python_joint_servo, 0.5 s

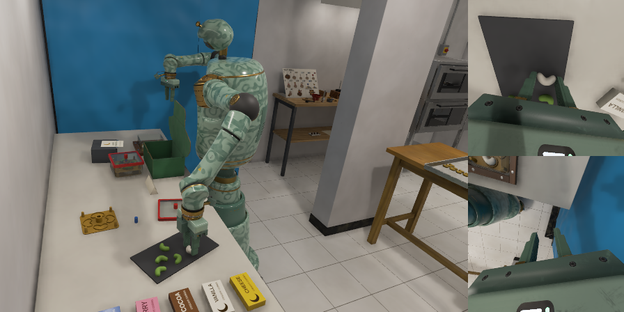R joints 112 69 -108 115 -118 101 -48, 422 -339 220, 1 0 -100, 88 -48 0, 31. L joints 80 128 -130 92 114 -44 12, -10 654 25, -1 1 -100, -73 69 1, 38. Torso joints 347. Base. Camera -213 1455 715, 11 -91 -40, -98 -16 10
right.servo_j([1.953, 1.200, -1.887, 2.005, -2.059, 1.765, -0.830])
right.gripper.move(0.031)
left.servo_j([1.402, 2.237, -2.271, 1.605, 1.991, -0.761, 0.210])
left.gripper.move(0.038)
torso.move(0.347)
base.move(0.000, 0.000, 0.000)

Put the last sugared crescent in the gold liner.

right.servo_j([1.952, 1.197, -1.887, 2.003, -2.059, 1.764, -0.829])
left.servo_j([1.268, 2.308, -2.054, 1.754, 1.993, -0.879, 0.231])
left.gripper.move(0.036)
